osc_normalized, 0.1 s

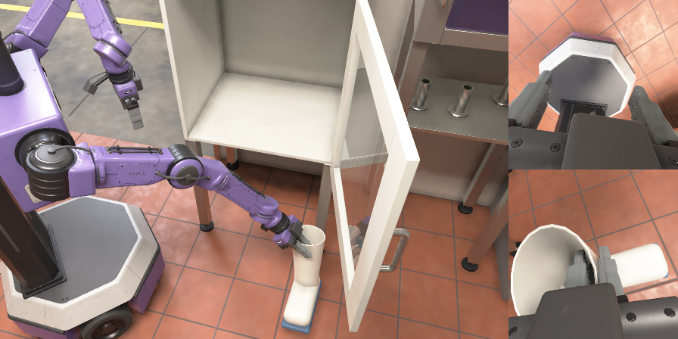R 645 -430 281, 44 -57 -69, -80 -60 -2, 16. L 304 6 675, 1 0 -100, -4 -100 0, 94. Camera 141 -1016 1449, 33 61 -72, 87 -49 -2

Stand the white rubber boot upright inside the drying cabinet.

[0.001, -0.003, 0.009, 0.000, 0.000, 0.000, 0.79, 0.000, 0.000, 0.000, 0.000, 0.000, 0.000, -1.00]
